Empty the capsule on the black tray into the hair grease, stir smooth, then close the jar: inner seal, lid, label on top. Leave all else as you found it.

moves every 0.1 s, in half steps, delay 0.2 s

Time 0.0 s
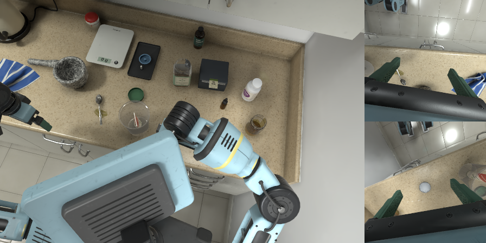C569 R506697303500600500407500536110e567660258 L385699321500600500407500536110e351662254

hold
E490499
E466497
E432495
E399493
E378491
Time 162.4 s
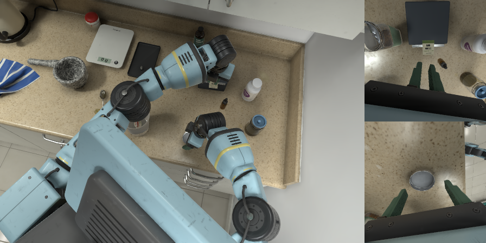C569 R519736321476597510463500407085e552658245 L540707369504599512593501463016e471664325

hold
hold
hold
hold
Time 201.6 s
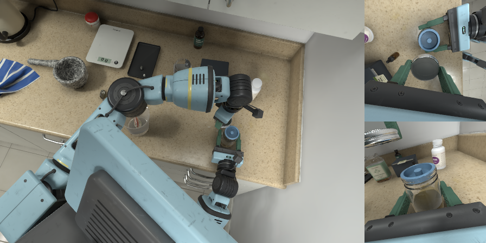C569 R557730326517518597599500483064e518749207 L548705329500600500437500422061e470657324

hold
hold
hold
hold
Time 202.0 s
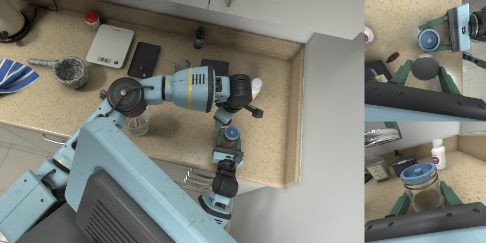C569 R557730326517518597599500483064e518749207 L548705329500600500437500422061e470657324

hold
hold
hold
hold
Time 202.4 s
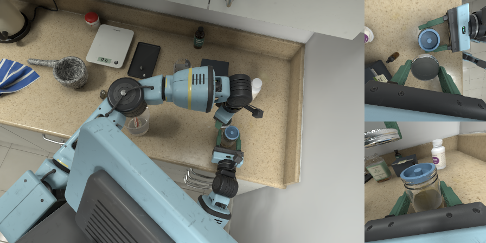C569 R557730326517518597599500483064e518749207 L548705329500600500437500422061e470657324

hold
hold
hold
hold
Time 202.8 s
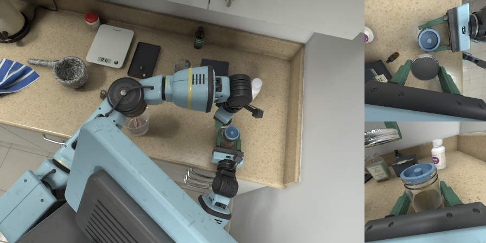C569 R557730326517518597599500483064e518749207 L548705329500600500437500422061e470657324

hold
hold
hold
hold
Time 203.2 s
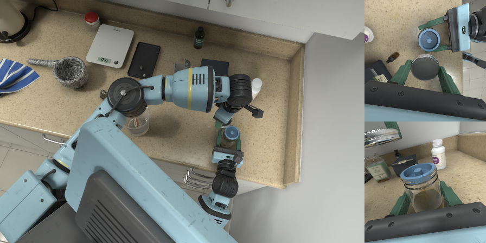C569 R557730326517518597599500483064e518749207 L548705329500600500437500422061e470657324

hold
hold
hold
L513506491
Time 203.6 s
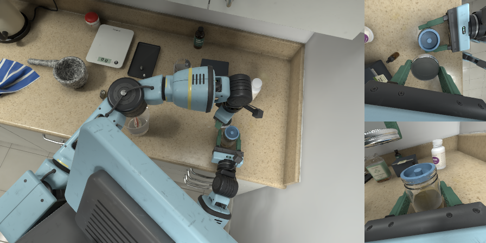C569 R557730326517518597599500483064e518749207 L548705329500600500437500422061e470657324

L528514480
L545524467
L550530463
L537534472
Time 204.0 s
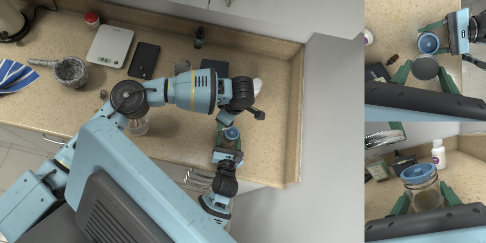C569 R557730326517518597599500483064e518749207 L553708325500600500437500422061e476659320

L518532487
L506522497
L500514500
hold
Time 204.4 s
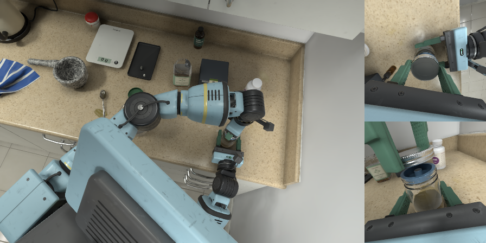C569 R557730326517518597599500483064e518749207 L558714321500600500437500422061e481662316

hold
hold
hold
hold
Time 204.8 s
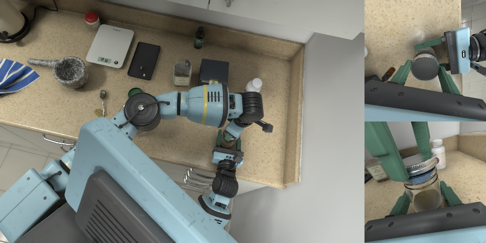C569 R557730326517518597599500483064e518749207 L558715321500600500437500422061e480663316

hold
hold
hold
hold
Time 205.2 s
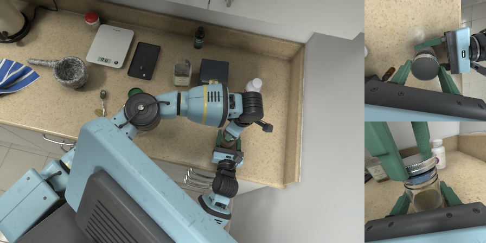C569 R557730326517518597599500483064e518749207 L558715321500600500437500422061e480663316

hold
L500502500
L501506501
L501510501
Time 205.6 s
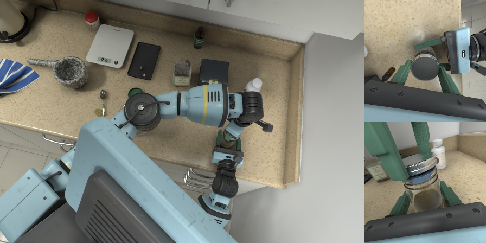C569 R557730326517518597599500483064e518749207 L558715321500600500437500422061e480663316

L500510500
L499510499
L500514500
L500500500
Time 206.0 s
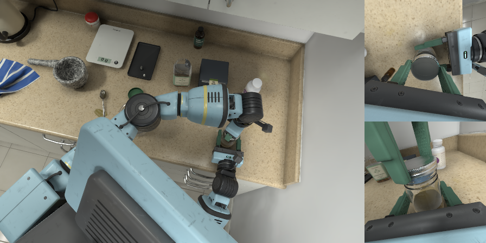C569 R557730326517517597599500483064e518749207 L558717321500600500437500422061e481664316

hold
hold
hold
hold
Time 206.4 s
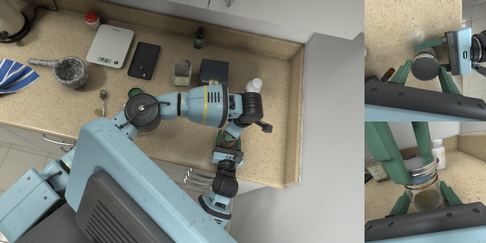C569 R557730326517518597599500483064e518750207 L558717321500600500437500422061e481664316

hold
hold
hold
hold
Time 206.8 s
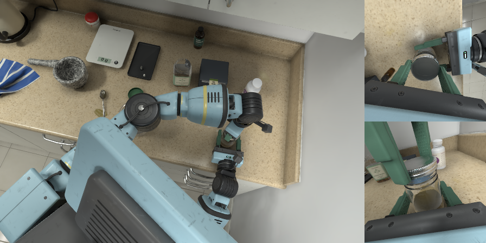C569 R557730326517518597599500483064e518749207 L558717321500600500437500422061e481664316

hold
L500502500
L500504500
L500508500
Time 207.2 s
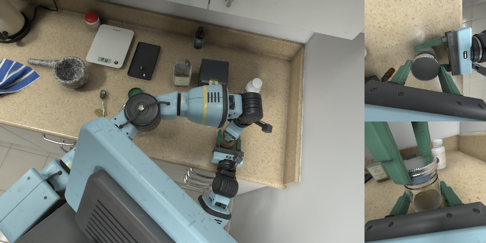C569 R557730326517518597599500483064e518749207 L558717321500600500437500422061e481664316

L500512500
L500500500
hold
hold
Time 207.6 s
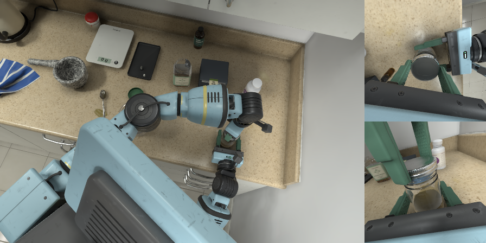C569 R557730326517517597599500483064e518750207 L558717321500600500437500422061e481664316

hold
hold
hold
hold
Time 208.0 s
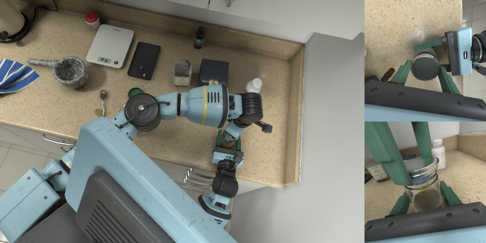C569 R557730326517518597599500483064e518750207 L558717321500600500437500422061e481664316

hold
hold
hold
hold
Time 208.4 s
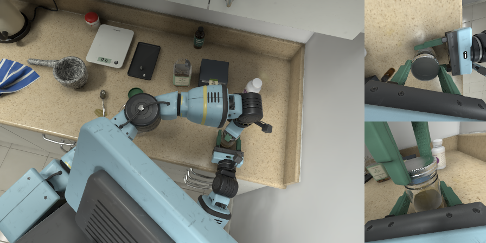C569 R557730326517518597599500483064e518749207 L558717321500600500437500422061e481664316

L500504500
L500506500
L500506500
L500506500
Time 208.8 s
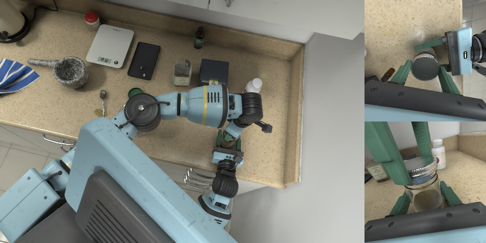C569 R557730326517518597599500483064e518749207 L558717321500600500437500422061e481664316

L500506500
L500506500
L500506500
hold
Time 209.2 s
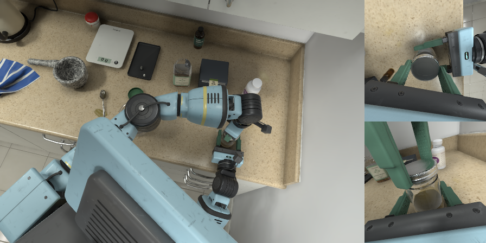C569 R557730326517518597599500483064e518749207 L558718321500600500437500422061e481665316

hold
hold
L499506501
L500506503
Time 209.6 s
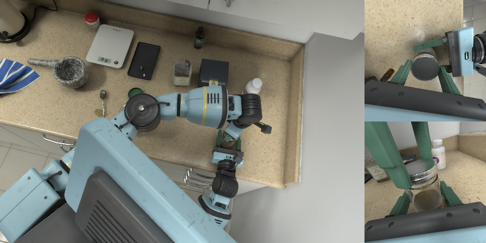C569 R557730326517518597599500483064e518749207 L558718321500600501437501422061e481665316

L501506501
hold
L503506500
hold
